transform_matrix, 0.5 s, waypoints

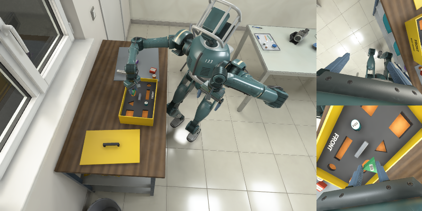R 504 -238 134, 0 0 -100, 100 4 0, 36. L 348 231 323, 0 0 -100, 0 -100 0, 110. Base. Camera 976 427 1107, -43 -38 -82, -71 71 4
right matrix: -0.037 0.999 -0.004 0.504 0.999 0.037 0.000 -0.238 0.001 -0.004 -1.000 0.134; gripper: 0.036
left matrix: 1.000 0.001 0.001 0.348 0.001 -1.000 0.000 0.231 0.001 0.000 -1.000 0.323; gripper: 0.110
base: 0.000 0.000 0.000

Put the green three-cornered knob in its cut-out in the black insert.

right matrix: -0.182 0.983 0.010 0.550 0.983 0.182 -0.002 -0.205 -0.003 0.009 -1.000 0.110; gripper: 0.030
left matrix: 1.000 0.001 0.001 0.348 0.001 -1.000 -0.001 0.231 0.001 0.001 -1.000 0.323
